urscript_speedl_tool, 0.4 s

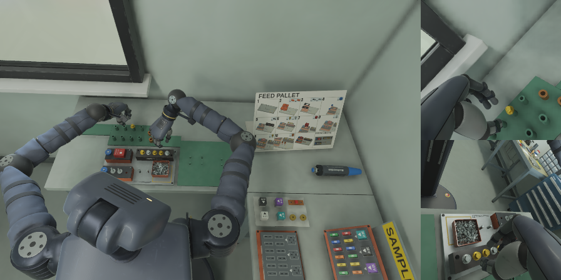R -159 929 584, -2 100 4, -67 1 -74, 9, tips 15 30 124, 15 64 125, 6 44 74, -10 40 66, -21 39 59. L -354 948 718, 2 100 7, -27 7 -96, 24, tips 16 -27 125, 24 -66 125, 6 -67 126, -10 -40 66, -21 -39 60. Camera 1062, 4 84 55, 100 -5 0

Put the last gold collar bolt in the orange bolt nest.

speedl(in_tool([0.093, -0.210, -0.023, 0.00, 0.00, 0.00]), a=5) # right
rq_move(231) # right
set_thumb([0.000, 0.000, 0.000]) # right
set_index([0.000, 0.000, 0.000]) # right
set_middle([0.000, 0.000, 0.000]) # right
set_ring([0.000, 0.000, 0.000]) # right
set_little([0.000, 0.000, 0.000]) # right
speedl(in_tool([0.017, -0.046, 0.098, 0.00, 0.00, 0.00]), a=5) # left
rq_move(191) # left
set_thumb([0.000, 0.000, 0.000]) # left
set_index([0.000, 0.000, 0.000]) # left
set_middle([0.000, 0.000, 0.000]) # left
set_ring([0.000, 0.000, 0.000]) # left
set_little([0.000, 0.000, 0.000]) # left
